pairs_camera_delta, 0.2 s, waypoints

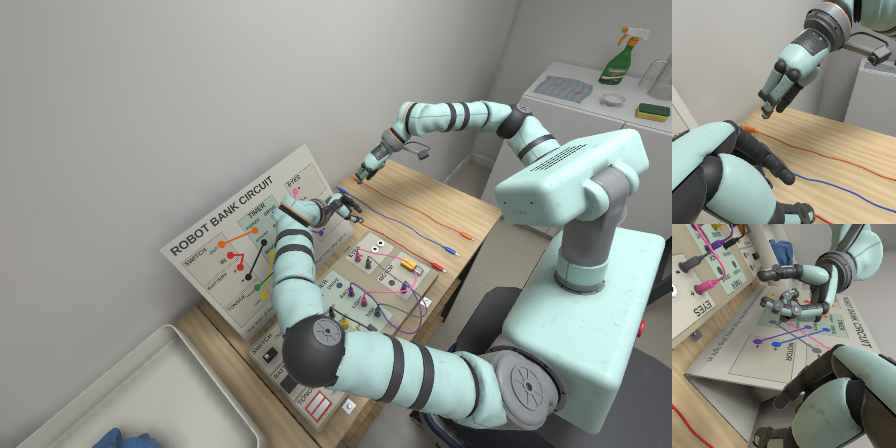R 79 -125 845, -28 48 84, -76 43 -49, 11, tips 13 22 104, 13 56 105, 5 36 62. L 57 -23 761, 79 40 46, 4 73 -69, 11, tips 13 -23 105, 13 -56 106, 6 -37 62. Base. Camera 1568, -9 -64 -77

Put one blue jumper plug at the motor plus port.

R: position x=-7 y=-6 z=+29 rotation rx=+7.1 ry=-4.8 rz=-0.7 grip=+1 thumb thumb_x=+0 thumb_y=-1 thumb_z=+0 index index_x=+0 index_y=+0 index_z=+0 middle middle_x=+0 middle_y=+0 middle_z=+0 | L: position x=+18 y=-4 z=+14 rotation rx=-0.7 ry=-1.1 rz=-1.1 grip=-1 thumb thumb_x=+0 thumb_y=+0 thumb_z=+0 index index_x=-1 index_y=-1 index_z=+0 middle middle_x=+0 middle_y=+0 middle_z=+0 | base forward=+0 left=+0 turn_left=+0.0
